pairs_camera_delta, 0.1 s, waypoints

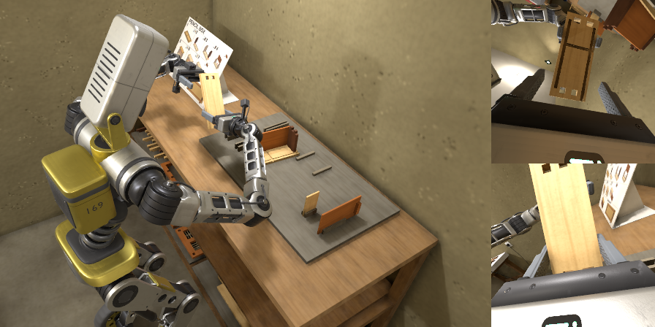R -115 -187 1461, -65 -43 63, 74 -18 65, 80. L -162 -295 1486, 62 54 -57, 74 -17 65, 99. Base. Camera 1014, 5 -76 -65

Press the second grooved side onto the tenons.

R: position x=+0 y=+0 z=+0 rotation rx=+0.0 ry=+0.6 rz=+0.2 grip=-10 | L: position x=-1 y=-1 z=+1 rotation rx=-0.1 ry=+0.1 rz=+0.0 | base forward=+0 left=+0 turn_left=+0.0
